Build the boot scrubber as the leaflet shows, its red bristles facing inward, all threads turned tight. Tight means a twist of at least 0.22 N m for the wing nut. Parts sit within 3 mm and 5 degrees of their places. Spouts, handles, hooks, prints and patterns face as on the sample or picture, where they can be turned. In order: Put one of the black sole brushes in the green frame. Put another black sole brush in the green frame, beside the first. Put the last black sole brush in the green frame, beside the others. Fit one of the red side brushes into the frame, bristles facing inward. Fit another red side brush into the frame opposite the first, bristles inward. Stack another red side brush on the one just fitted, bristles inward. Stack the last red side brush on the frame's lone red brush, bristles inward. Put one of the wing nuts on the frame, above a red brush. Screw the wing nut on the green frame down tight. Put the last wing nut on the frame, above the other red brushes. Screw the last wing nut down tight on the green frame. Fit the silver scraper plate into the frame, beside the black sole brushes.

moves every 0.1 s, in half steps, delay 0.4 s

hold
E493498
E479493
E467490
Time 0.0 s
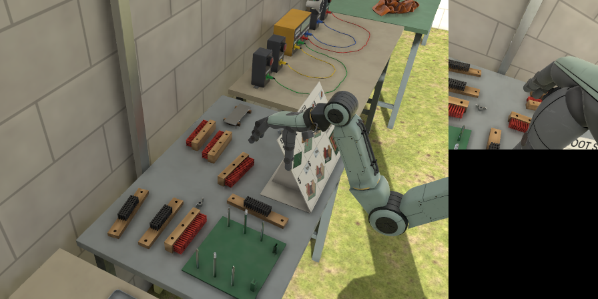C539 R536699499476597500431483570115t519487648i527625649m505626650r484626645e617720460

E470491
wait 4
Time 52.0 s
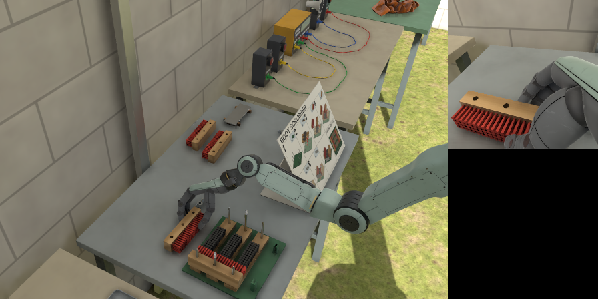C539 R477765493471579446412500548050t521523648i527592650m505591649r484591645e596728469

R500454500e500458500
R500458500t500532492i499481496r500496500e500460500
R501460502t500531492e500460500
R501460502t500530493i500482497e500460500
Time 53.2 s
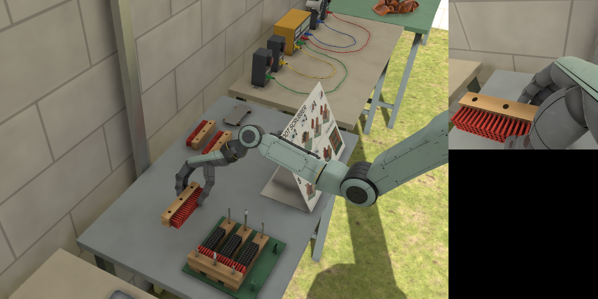C539 R477736493471579446412500548050t520522649i527591650m506591650r484591646e596700470

R500460500e500460500
R500460500e500460500
R500466500t500530493i500483497m500491498e500460500
R502476499e500464500
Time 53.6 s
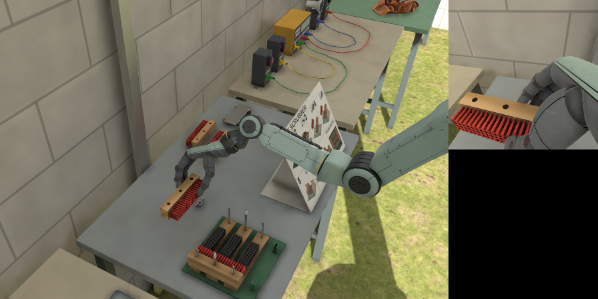C539 R477727493471579446412500548050t520522649i527591650m505591650r483591645e596691470

R502486499e502480499
hold
hold
hold
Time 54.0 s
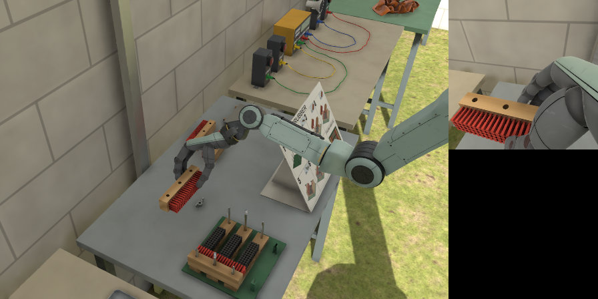C539 R477720493471579446412500548050t520522649i527591650m505591650r483591645e596682470

hold
R508500499500506500500
R518504497500514500500
R535508490501528502500
R550508484503540501500
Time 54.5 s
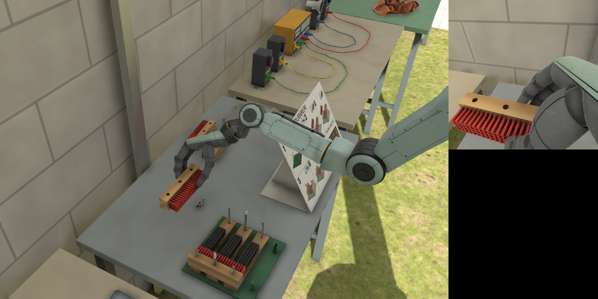C539 R477720493471579446412500548050t520522649i527591650m505591650r483591645e596682469

R559506481503544501500
R559504481503546503500
R559504481505546502500
R557504481504546500500
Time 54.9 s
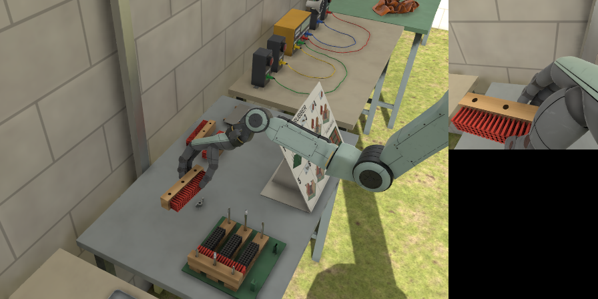C539 R482721492462579452421500561050t520522649i527591650m505591650r483591645e608689461

R555504482503546501500
R555504482503544501500
R555506480502544499500
R555508480502546499500
